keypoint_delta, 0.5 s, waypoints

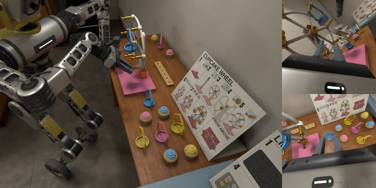R -53 510 685, 73 68 8, 14 -4 -99, 27. L -119 612 960, 58 -33 -74, -23 81 -54, 32. Base. Camera 768, 0 70 72, 100 0 0

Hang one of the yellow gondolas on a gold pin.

R482614320515467528518479529 L500500500500500500500500500 B500500500
